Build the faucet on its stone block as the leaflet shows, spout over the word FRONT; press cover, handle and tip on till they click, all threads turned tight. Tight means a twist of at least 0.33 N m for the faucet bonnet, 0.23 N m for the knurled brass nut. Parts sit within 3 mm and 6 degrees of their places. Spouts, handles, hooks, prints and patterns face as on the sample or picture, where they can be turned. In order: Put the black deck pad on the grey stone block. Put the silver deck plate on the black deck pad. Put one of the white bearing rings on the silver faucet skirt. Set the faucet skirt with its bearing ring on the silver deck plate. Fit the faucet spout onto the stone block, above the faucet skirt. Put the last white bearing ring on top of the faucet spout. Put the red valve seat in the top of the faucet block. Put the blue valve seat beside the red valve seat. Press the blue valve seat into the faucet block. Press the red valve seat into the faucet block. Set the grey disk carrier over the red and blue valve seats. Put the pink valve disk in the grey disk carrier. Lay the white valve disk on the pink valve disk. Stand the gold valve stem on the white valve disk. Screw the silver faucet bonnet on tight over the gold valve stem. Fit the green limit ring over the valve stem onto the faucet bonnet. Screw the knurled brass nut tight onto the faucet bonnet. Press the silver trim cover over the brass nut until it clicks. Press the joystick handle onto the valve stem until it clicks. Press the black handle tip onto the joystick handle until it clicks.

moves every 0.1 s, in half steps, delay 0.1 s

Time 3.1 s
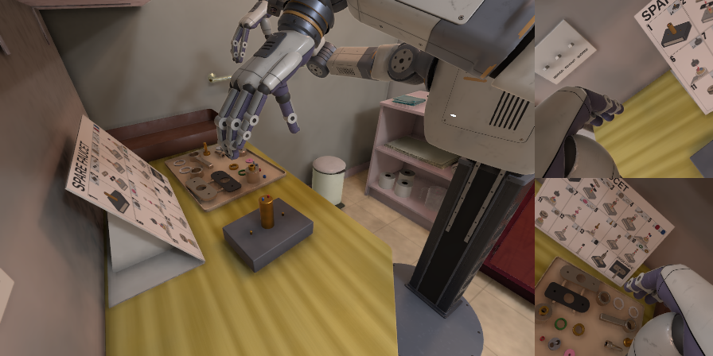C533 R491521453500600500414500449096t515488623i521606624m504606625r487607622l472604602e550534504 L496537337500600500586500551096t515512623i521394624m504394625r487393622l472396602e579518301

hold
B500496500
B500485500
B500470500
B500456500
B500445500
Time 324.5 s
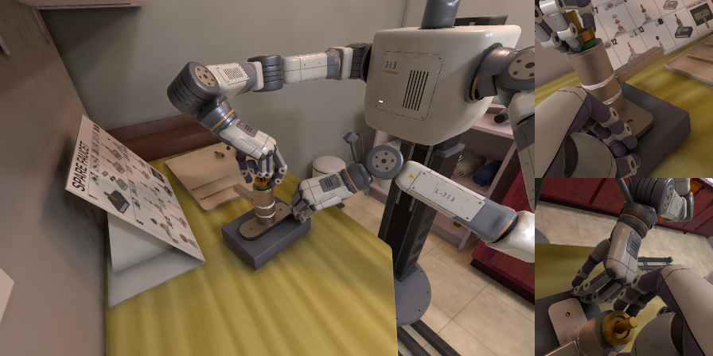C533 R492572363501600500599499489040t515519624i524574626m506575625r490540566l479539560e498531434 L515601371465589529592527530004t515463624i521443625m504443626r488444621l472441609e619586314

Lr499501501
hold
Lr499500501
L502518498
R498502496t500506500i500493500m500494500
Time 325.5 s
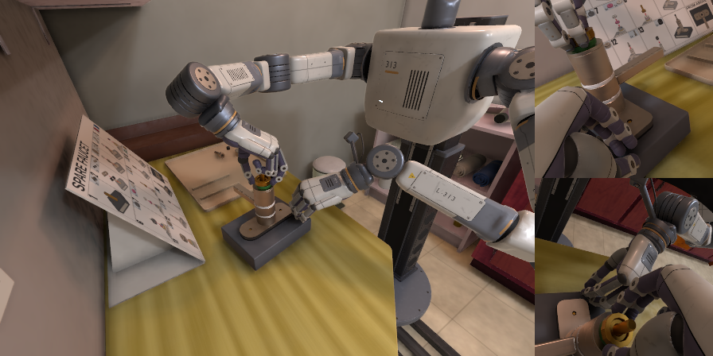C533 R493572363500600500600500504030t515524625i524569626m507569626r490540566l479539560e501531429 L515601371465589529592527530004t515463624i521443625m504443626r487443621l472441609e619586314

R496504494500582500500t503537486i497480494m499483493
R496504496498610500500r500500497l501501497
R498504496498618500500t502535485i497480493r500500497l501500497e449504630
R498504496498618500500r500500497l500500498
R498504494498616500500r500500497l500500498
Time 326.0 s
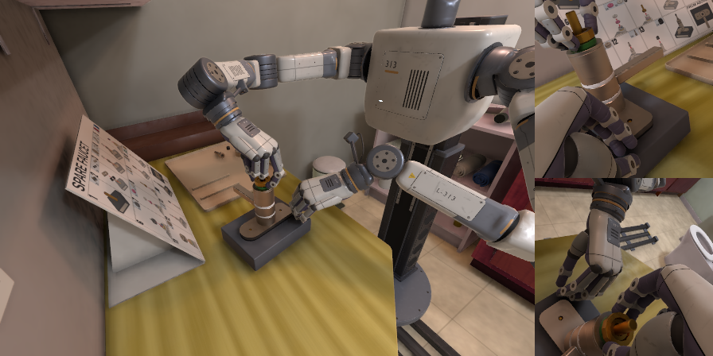C533 R493572363499600501584501446027t516526624i524568626m506568625r490540562l479540555e492532449 L515601371465589529591527530004t515463624i521443625m504443626r487443621l472441609e619586314

R496502494498610500500e486458585
R496502494496602500500t501534486i497482494r500501497l500501498e495436562
R496502496496598500500
R496502496498592500500t501533487i497483495m500486495l500501498
R496502496498590500500t502532488i497484495r500501499
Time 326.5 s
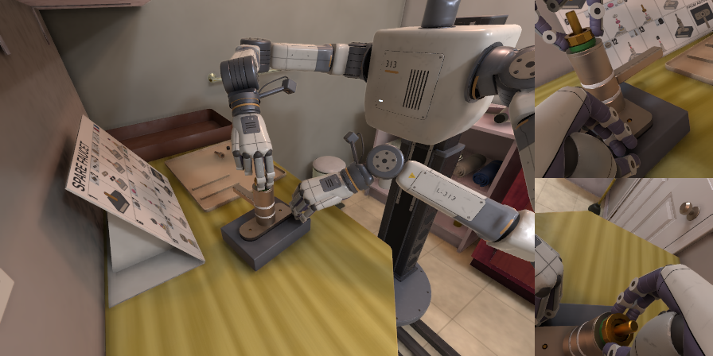C533 R493572363499600501505501400027t515526624i524567625m506568625r490541558l479540552e489518468 L515601371465589529591527530004t515463624i521443625m504443626r487442622l472441609e619585314

R496504496500592500500l500501499e509468484
R496504496498594502500t503531489m500487495r499501499
R494504496500600502500t503530489i498485495r499501499
R494502496500608502500 Lr500502500
R494502496500616500500i498485496r500501499
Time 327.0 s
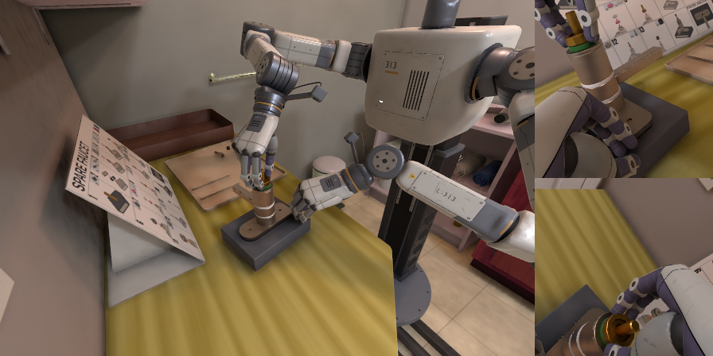C533 R493573362500600500434500425027t514526624i524567625m507568625r490542556l478541551e492511460 L515601371465589529591527530004t515463624i521443625m504443626r487442622l472441609e619586314

R494502498500618500500t503529490i497486496
R494502498500616502500e538490400
R496504498500616502500t504529490r500501500e546490398
R496502498502618502500 Lr499503500
R496502500502618500500t505528490i498487496m499488495e546516410
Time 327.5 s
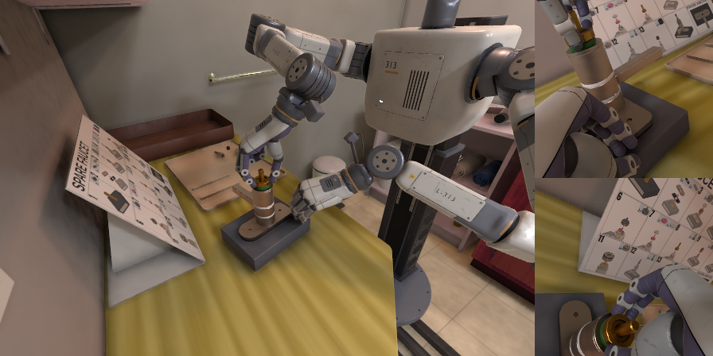C533 R493573362500600500400500500027t513525624i524566625m507568625r490543556l478541551e498509442 L515601371465589529592527530004t515463624i521443625m504443626r488442622l472441609e619586314

R496502498500616500500e539546416
R496502500500616500500
R498504502502616500500t505531489i498485496m500486495e551522428 Lr500504500
R498504502502616498500t506532488i498485495m500486494e567488425
R500502500502590500500e560482443
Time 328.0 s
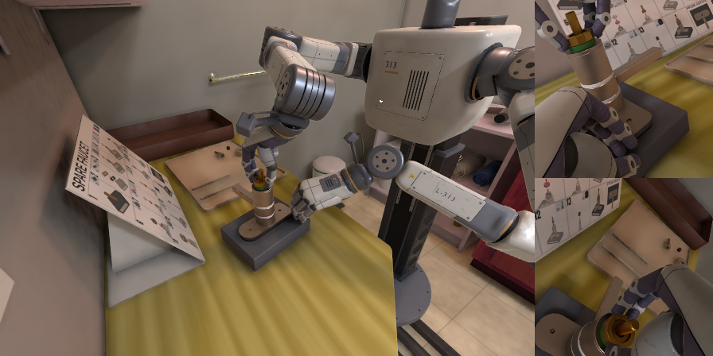C533 R492573362499600500442500581027t513525624i524566625m506568625r490543556l478541551e508516423 L515601371464589529592527530004t515463624i521443625m504443626r487442622l472441609e619586314

R498502500500550500500
R498502500
hold
hold
R498502498500492498500t504523493i498489497m499490496
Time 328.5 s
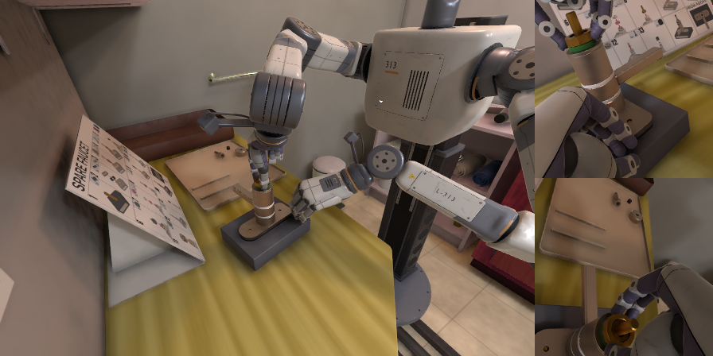C533 R492573362499600500479500598027t514526624i525566625m507568625r490543556l478541551e516514416 L515601371464589529592527530004t515463624i521443625m504443626r487442622l472441609e619586314

R498502498500478498500t501507499i499497499m500497499
R498502500500450498500t500499500i500501500m500501500e471496529 Lr500504499
R498504500500420500500t499497500i500503500m501503500e452502550
R498504498500396498500t500495500i500505500m500505500e437518569
R498502498500382500500t500494500i500507500m500507500r500500503l501498503e435516577
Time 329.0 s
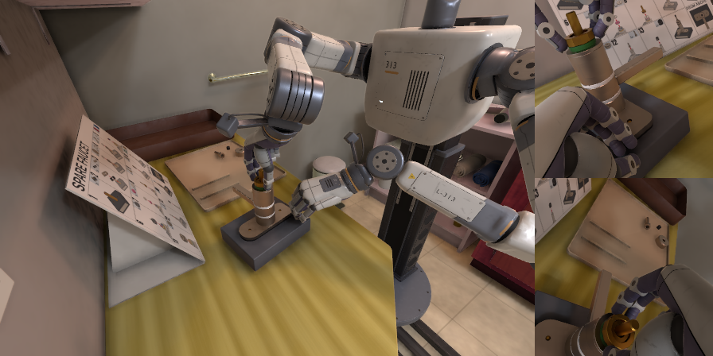C533 R492573362500600500437500578035t514521624i524570626m507571625r490543556l478541551e508514424 L515601371464589529592527530004t515463624i521443625m504443626r487443621l472441609e619586314

R498500498500378500500i499504500m500503500r500498506l501498505 Lr501503500
R500498498498378500500t501499500r500496505l500499504
R500500498500378498500t501501500m500499500r500498505l500500502e454480596
R500502500500376498500r500499504l500500502
R498502500500376500500t500501500r500501503e460498606 Lr499503500
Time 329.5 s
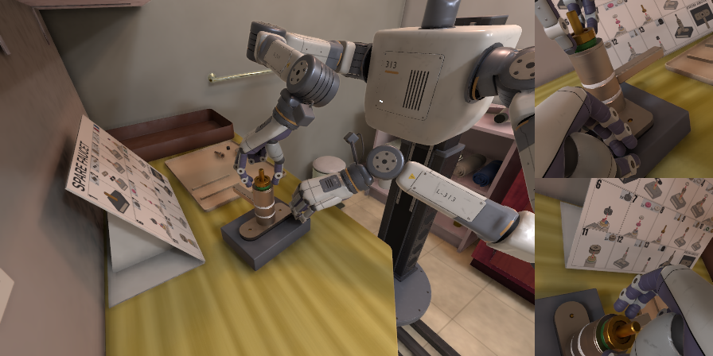C533 R492573362501600500400501498041t515518624i524574626m507574625r490540563l478540556e498513440 L515601371465589529592527530004t515463624i521443625m504443626r488443621l472441609e619586314

R500502500500378500500t500501500r500500502l500500502
R500502500500380498500
R498502500500382498500l500500502e477530583
R496502498498390498500l501500501
R496502498498400498500l501500501
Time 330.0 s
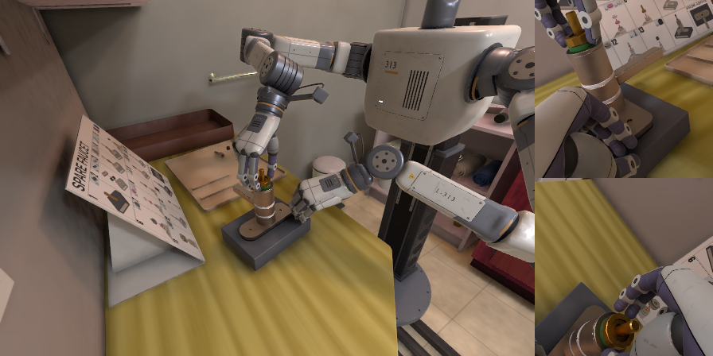C533 R493573363500600501447501415040t515519624i524574626m507574625r490540566l478539559e490516463 L515601371464589529592527530004t515463624i521443625m504443626r488443621l472441609e619586314

R496502496498418498500
R496502496498450498500
hold
R500502498500496500500
Lr499501501
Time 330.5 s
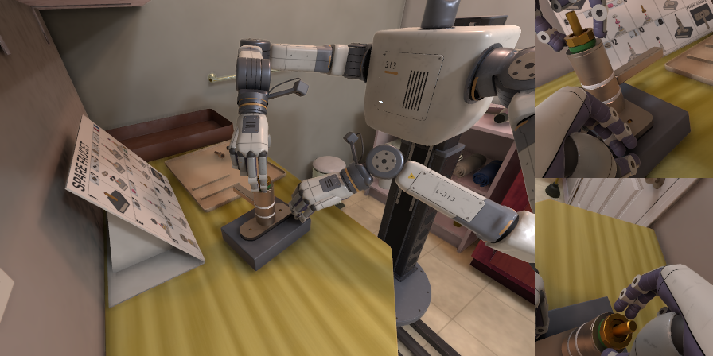C533 R492573362501600500491500400040t515519624i524574626m507574625r490540566l479539559e488523469 L515601371465589529592527530004t515463624i521443625m504443626r488443621l472441609e619586314

Rt500502500i500497500m500498500
Rt500509500i500491500m500491500
Rt500511498i500494499m499495499r500500499l500500499
R500502498502500500500t502522494i499490497m499491497r500500497l500500497
Rt504533487i498486495m499488494
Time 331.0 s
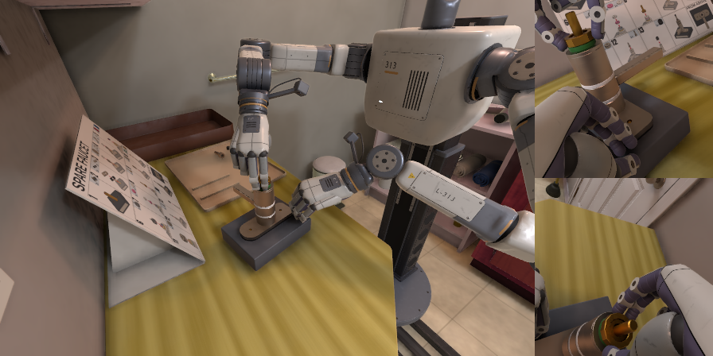C533 R493573363500600500491500400030t515523624i524568625m506568625r490540565l479540559e488523469 L515601371465589529592527530004t515463624i521443625m504443626r487443621l472441609e619586314

R500502494500524500500t504533488i498485495r500500497l501500498 Lr500501501
R498502494500558500500t504534487i498482495m500486495r500500497l501501498
R500500494500586502500l501501498 Lr500500501
R498502494500602502500r500500497l500500498
R498502494500610502500t506534487l500500498
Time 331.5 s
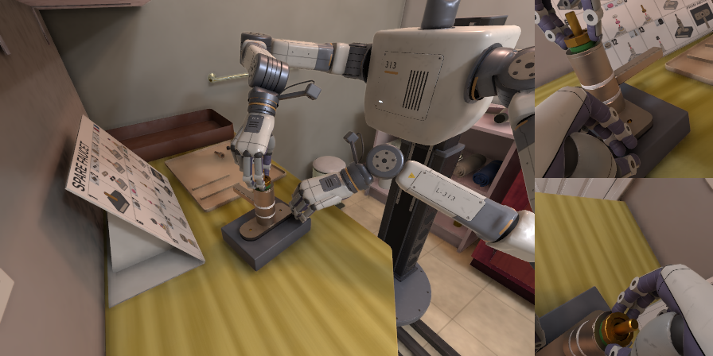C533 R493573363500600501455501411027t513526624i524567625m506567624r490540561l479540555e489519467 L515601371465589529592527530004t515463624i521443625m504443626r487443622l472441609e619586314

R498502496500614500500r500501497l500500498
R496502496500618502500e528480405
R496502496500620502500t507534486l500501498
R496502496500620502500r500501499e542494392 Lr500500501
R496502494500620502500
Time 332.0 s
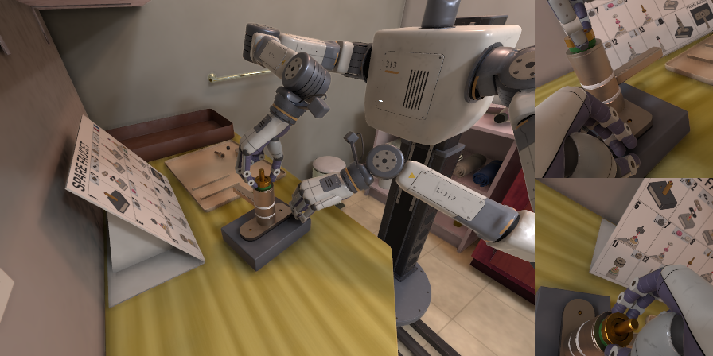C533 R493573363501600500401501483026t514525624i524567625m506566624r490541557l479541552e494514449 L515601371465589529592527530004t515463624i521443625m504443626r487443622l472441609e619586314

R496502496502620502500e554494400
R496502496502618502500r499501499e556496408
R494502496502618502500
R494502498502618502500e555516424 Lr500501500
R494502498502610500500e561496431
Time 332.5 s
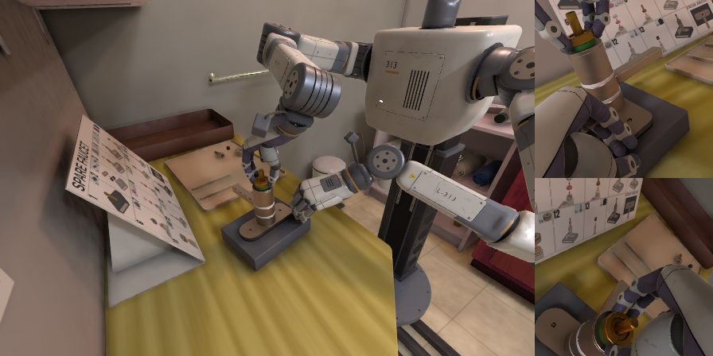C533 R493573363500600500430500571026t514526624i524568625m506567624r490542556l478541551e505515427 L516601371464589529591527530004t515463624i521443625m504443626r488442622l472441609e619586314

R494502498500572502500
R494500498500534502500 Lr499501500
R494502500
Rt506533487i497482494r500501499 Lr499502500
R498502498500500500500
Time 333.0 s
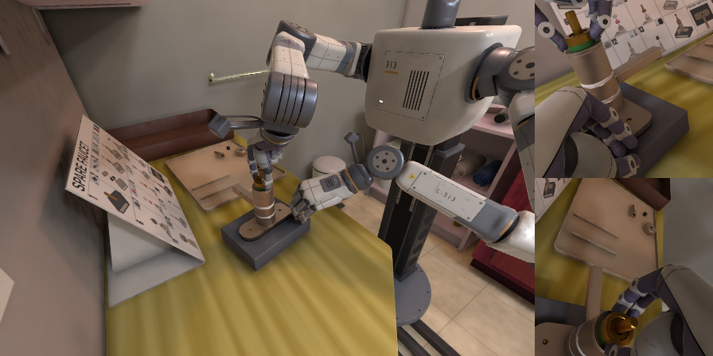C533 R493573362500600501464499593026t514526624i524568625m506567624r490542556l478541551e513515418 L515601371465589529592527530004t515463624i521443625m504443626r487442621l472441609e619586314

hold
hold
Lr500503501
hold
R496502498500498500500t503519494i499490497m500493497
R494502500500490500500t500502500i500499500m500499500
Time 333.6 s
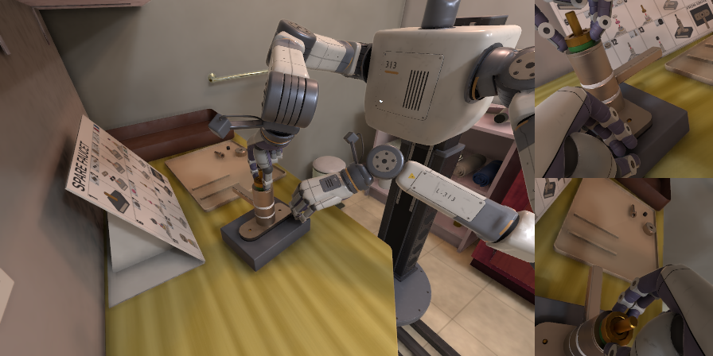C533 R493573362500600501464499593027t515526624i523568625m506567624r490543556l478541551e513515418 L515601371464589529592527530004t515463624i521443625m504443626r487442622l472441609e619586314

R494502500500470500500t500498500i500502500m500502500e481502519
R494502500500440500500t500496500i500504500m500504500e462512538
R494502498500412500500t500494500i500506500m500507500r500499502l500499502e450510556
R496500498500392500500t500494500i500504500m500507501r500499504l500499503e453482568
R498500498500384500500t500497500i500501500m500503501 Lr500503500
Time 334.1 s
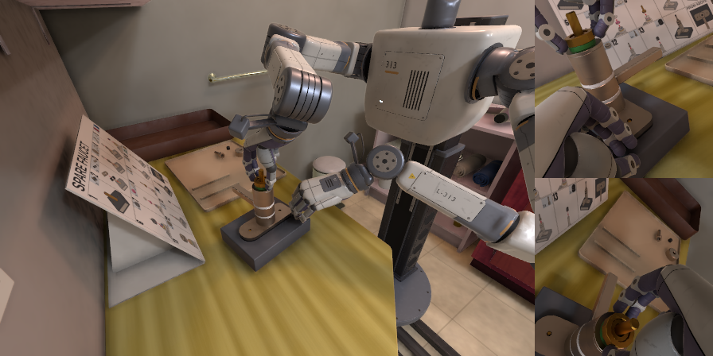C533 R492573362500600500435499576036t515521624i524573625m506571624r490542556l478541551e507516424 L515601371464589529592527530004t515463624i521443625m504443626r488443622l472441609e619586314

R500500500500380500500t500501500r500499506l501499505
R498502500500380498500t500501500r500500504
R498502500500380498500t500501500r500500503l500500503 Lr499503499
R498502500500380498500r500500502l500500502
R498502498500380500500e464512602
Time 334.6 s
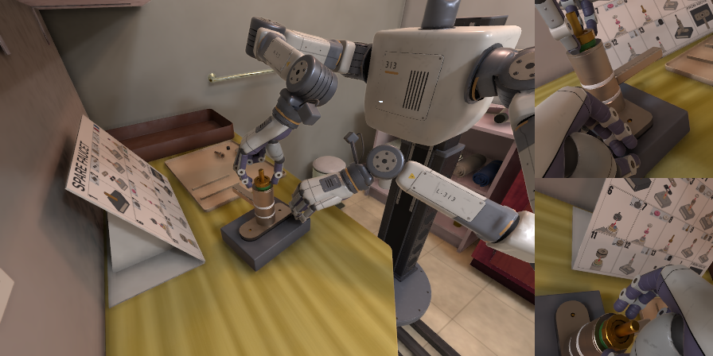C533 R492573362500600500402500479040t515519624i524574625m506575625r490541563l478540558e494512450 L515601371464589529592527530004t515463624i521443625m504443626r487443622l472441609e619586314

R498502498500380500500r500500502
R498500498500388500500r500499501l501500501 Lr500502500
R496502500500394498500r500499501
R496502498500402498500e488532545
R494502498500406498500
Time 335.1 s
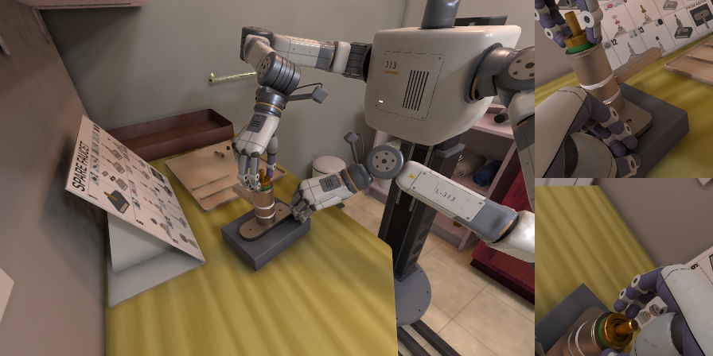C533 R493573363499600500452500412040t515519624i524574625m506574625r490540566l479539559e489516465 L515601371464589529592527530004t515463624i521443625m504443626r487443621l472441609e619586314

R496500496498424498500
R496502496498456498500
Lr500502501
hold
hold
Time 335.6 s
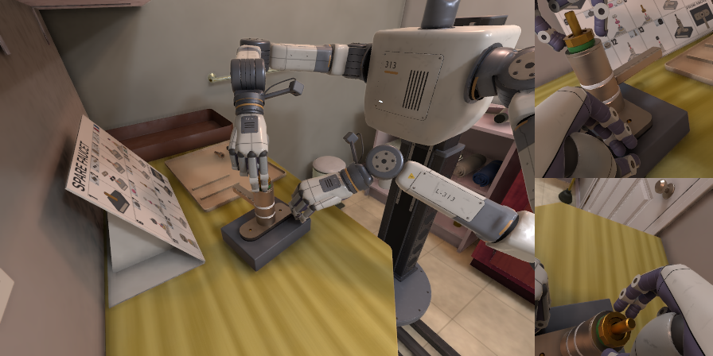C533 R492573362500600499500499400040t515519624i524574625m506574625r490540566l479539559e488523469 L515601371465589529592527530004t515463624i521443625m504443626r487443621l472441609e619586314

R502504498502500500500t500504500i500495500m500495500
R504504498t500503500i500497500m500497500
Rt500510499i499495499m500495499r500500499l500500499
Rt500503500i500495500m500495500r500500501l500499500 Lr500501501
Rt500498500
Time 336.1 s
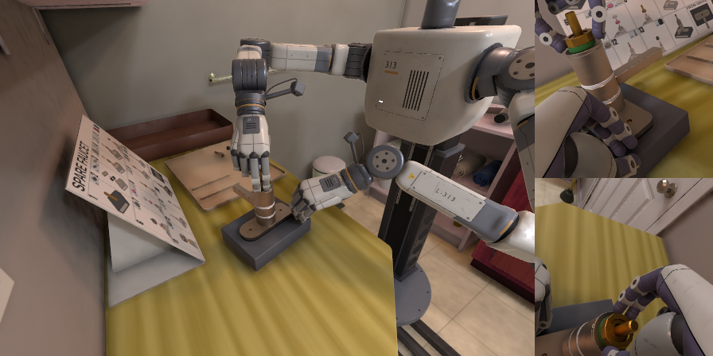C533 R493573362500600500500500400033t515523624i523570625m506571625r490540566l479539559e488523468 L515601371465589529592527530004t515463624i521443625m504443626r487443621l472441609e619586314

Rt500504499i500498499m500499499r500500501
Rt502520495i499493498m500493497r500500497l500501498 Lr500500501
R498502500502518500500t503533489i498487496m500487495l501500497
R498502498500550500500t504536487i498484495m500485494r500500497l501500497
R500502496500578500500i498482495m499484494r500500497l501501497e505470488
R500502496500594500500i498482494r500500497l501500497
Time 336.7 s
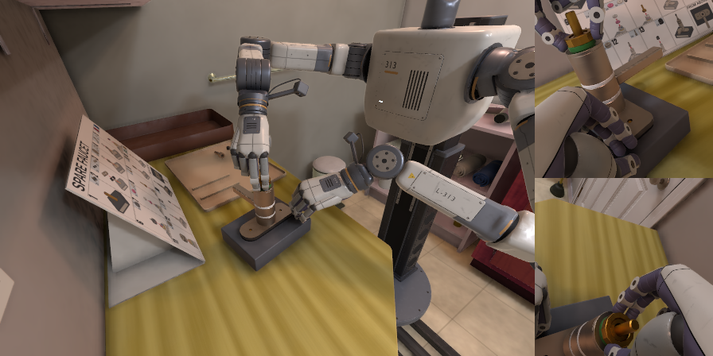C533 R493573363500600501487501401028t514526624i524568625m506568625r490540563l479539557e488520468 L515601371465589529592527530004t515463624i521443625m504443626r488443622l472441609e619586314

R498502496500604500500t506534486m499484493r500500497l500500498 Lr499500501
R498500496500596502500t507535486r500500497l500500498 Lr499499501
R498500496500582502500
R496500494500566502500
R496500496500552502500t512534486r500501498l500501499
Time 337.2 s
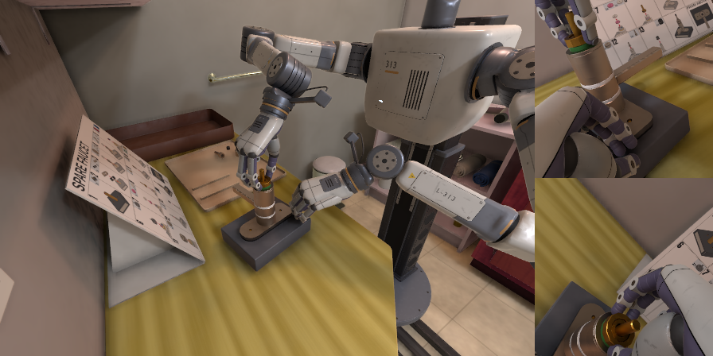C533 R493573362500600500423500436026t510526623i525567625m506567624r490540559l479540553e491515459 L515601371465589529592527530004t515463624i521443625m504443626r488443621l472441609e619586314

R496500498500542500500
R496500498500534500500t515534487i497485495m500484494l500501499
R496500496502526500500t515533487r499501499l500501499
R496500496502518500500
R496500498500512500500t517532488i496486496m499485494r500501499l500501499
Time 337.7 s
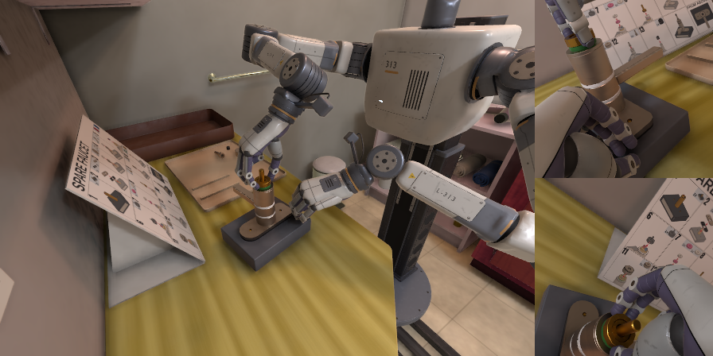C533 R493573362500600500407500464025t508526623i525566625m507567625r490541557l478541552e493514451 L515601371465589529592527530004t515463624i521443625m504443626r488442622l472441609e619586314

R498502498500496500500 L498502498500500500500
Rt518532488r500502499
hold
Rt518533487i497485495
hold
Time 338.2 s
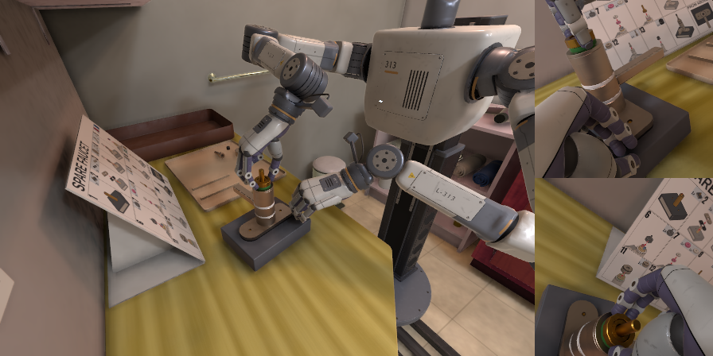C533 R493573362500600500407500464026t510526624i524566625m507567625r490543556l478542551e493514451 L515601371464589528591527530004t515463624i521443625m504443626r487443622l472441609e619586314

Rt510517496i498492498m499492498 L500488500t500512500i500488500m500488500r499491500l500489500
Rt499500500i500499500m500499500 L502462500t500524500i500476500m500476500r498475500l500479500
Rt499498500i500502500m500502500 L508430490t500525500i500477500r500472499l501479501
Rt500497500i500504500m501504500 L519408473t500517500i500484500m500484500r501484499l500484500
R500494506t503490500i500511500m500511500r500499502l500499501 L532400453r502494499l500492499
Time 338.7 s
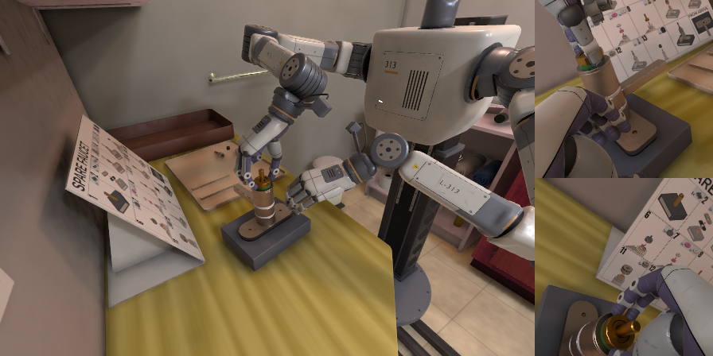C533 R493573362500600500407500464032t508523624i524569625m506569625r490543556l478542551e493514451 L517590369464589529591527530054t515488624i521418626m504419626r487416622l472417610e617581311

R497478520500504500500t505484500i500514500m500515500r500496504l501497503 L541404438e538424448
R490476546500508500500t505489500i500510500m500510500r500499505l500499504 L547412430
R481494581500514500500t503496500m500504500r500499503l500499503 L549414426
R474518605500518500500r500501505l501499505e482502587 L545422434
R471530615500520500500t501501500e482508599 L536438446
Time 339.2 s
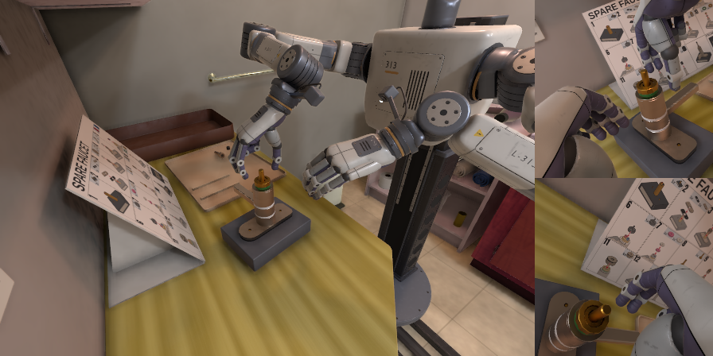C533 R490571372500600500405500470057t514510624i524582625m507583625r490541561l478540555e492513458 L527570354464589529591527530060t515491624i521416626m504416626r488415621l472413609e626567302

R473532615500520498500l501500504e488510597 L523460465
R473534615500520498500r500500502e492518600 L511482482
R473534613500520500500t500501500e498518600 L502496494
R473534613502520500500r500499501e504520596
R473532613502520500500e510520596
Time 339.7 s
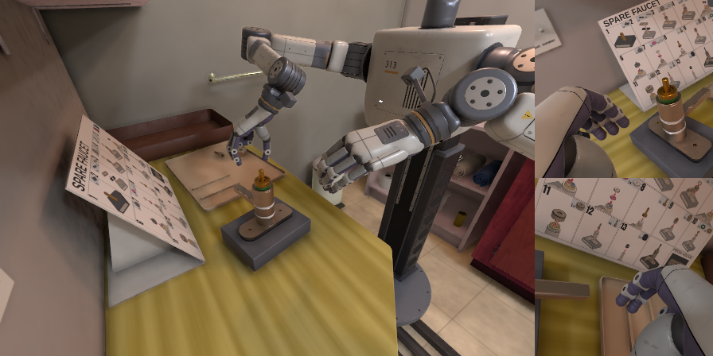C533 R483579402500600499401500488056t515511624i524582625m507583625r490541566l479539560e489517486 L530563348464589529591527530060t515491624i521416626m504416626r488415621l472413609e635558299

R475532615502520500500e516520599
R475532613500520500500
R475532613500520500500
R473532613500520500500
R473532615502520500500
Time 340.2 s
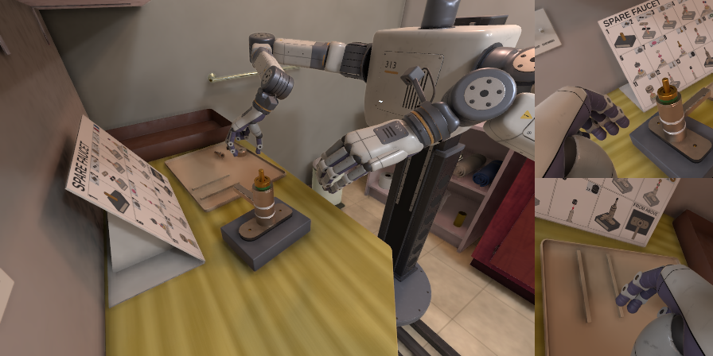C533 R477587430500600500400500504056t515511624i524582625m507583625r490540566l479539560e495523511 L530563348465589529591527530060t515491624i521416626m504416626r488415621l472413609e635558299

R473532613502520500500e548522594
R475532613500520500500e556520592
R473532613500520500500
R475532613500520500500
R475532613500520500500
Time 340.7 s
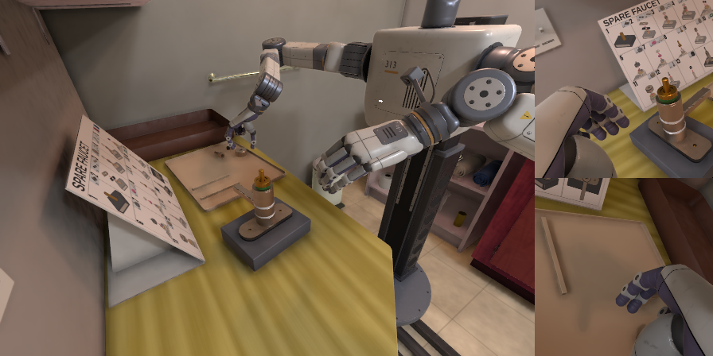C533 R471594454500600500402500519056t515511624i524582625m507583625r490540566l479539560e505528529 L530563348465589529592527530060t515491624i521416626m504416626r488415621l472413609e635558299

R473534613500520500500
R478536597500518500500
R483538573502514500500
R490530542502508500500
L500500498
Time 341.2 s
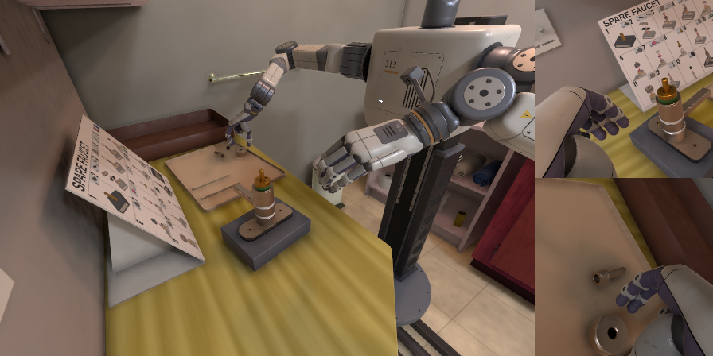C533 R466603477501600500406501533056t515511624i524582625m507583625r490540566l479539560e521533544 L530563348465589529591527530060t515491624i521416626m504416626r488415621l472413609e635558299

hold
hold
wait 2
R500502500
R498512500
R496528500
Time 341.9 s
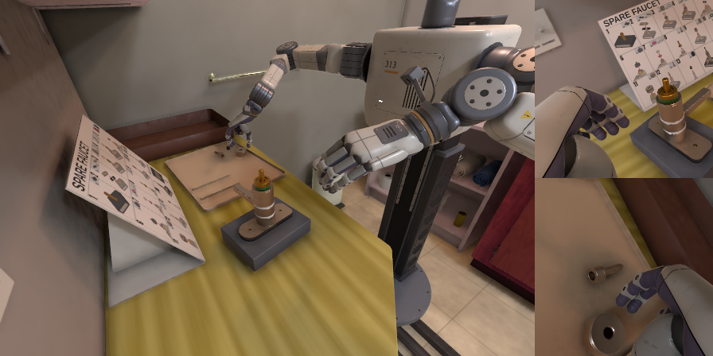C533 R466603478500600500406500533056t515511624i524582625m507583625r490540566l479539560e521533544 L530563348465589529592527530060t515491624i521416626m504416626r488415621l472413609e635558299

R496538500498500502500
R498538500
R500526500
R500512500500500500500
hold
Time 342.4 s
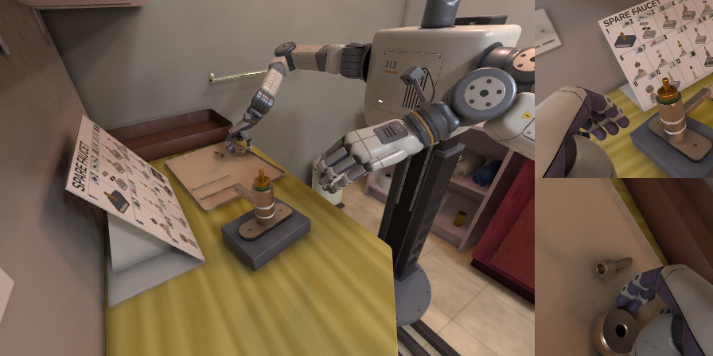C533 R465610478500600499406500533056t515511624i524582625m507583625r490540566l479539560e519534543 L530563348465589529592527530060t515491624i521416626m504416626r488415621l472413609e635558299

hold
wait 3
R502498502
hold
hold
hold
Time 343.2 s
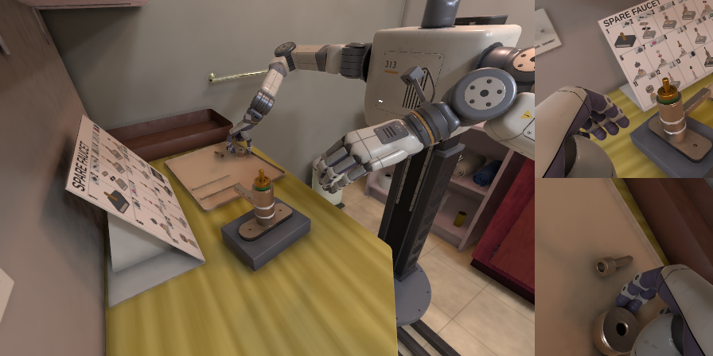C533 R465610478500600500406500533056t515511624i524582625m507583625r490540566l479539560e519534543 L530563348465589529592527530060t515491624i521416626m504416626r488415621l472413609e635558299

Rt500506500i500494500m500494500
Rt500512500i500488500m500488500
Rt500505500i499498500m500498500
Rt501516498i499493499m500494499r500500498l500500498
Rt502530492i498487497m499488496r500500497
Rt504537487i498480495m499482493r500500497l501500497
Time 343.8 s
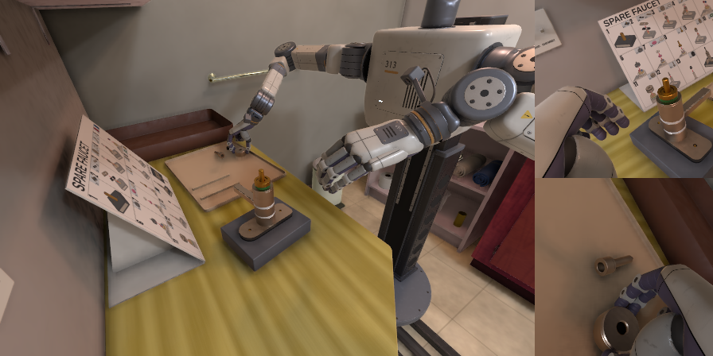C533 R465610478500600500406500533041t515520624i524576625m507576625r490540565l479539559e519534543 L530563348465589529592527530060t515491624i521416626m504416626r488415621l472413609e635558299

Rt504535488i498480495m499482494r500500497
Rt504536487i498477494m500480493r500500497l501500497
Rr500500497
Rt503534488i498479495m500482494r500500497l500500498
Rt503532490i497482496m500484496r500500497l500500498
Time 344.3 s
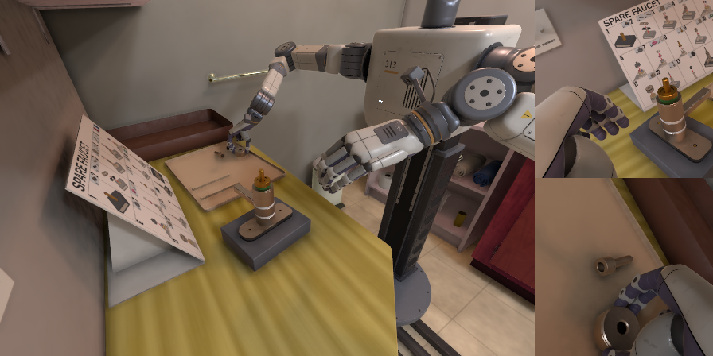C533 R465610478500600500406500533039t515521624i525574625m506574625r491540560l479539555e519534543 L530563348465589529592527530060t515491624i521416626m504416626r488415621l472413609e635558299

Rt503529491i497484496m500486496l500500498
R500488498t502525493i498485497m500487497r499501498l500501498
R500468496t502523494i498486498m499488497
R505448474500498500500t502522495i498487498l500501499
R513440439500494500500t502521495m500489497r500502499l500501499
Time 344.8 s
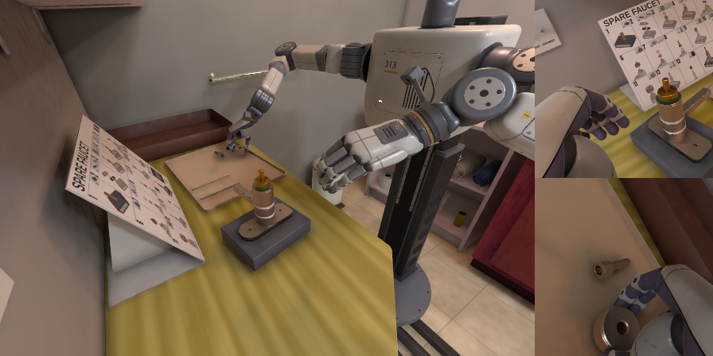C533 R465607478500600499406500533039t515521624i524575626m506575625r490541557l479540552e520534543 L530563348465589529592527530060t515491624i521416626m504416626r488415621l472413609e635558299

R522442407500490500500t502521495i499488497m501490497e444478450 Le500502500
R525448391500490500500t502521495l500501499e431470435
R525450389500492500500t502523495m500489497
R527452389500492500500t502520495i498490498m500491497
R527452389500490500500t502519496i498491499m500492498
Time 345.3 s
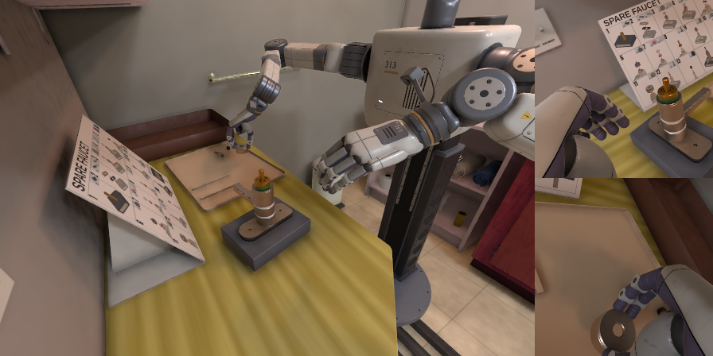C533 R471593453500600499404500526038t515521624i525573625m506574625r490543556l478542551e505528528 L530563348465589529592527530060t515491624i521416626m504416626r488415621l472413609e635558299

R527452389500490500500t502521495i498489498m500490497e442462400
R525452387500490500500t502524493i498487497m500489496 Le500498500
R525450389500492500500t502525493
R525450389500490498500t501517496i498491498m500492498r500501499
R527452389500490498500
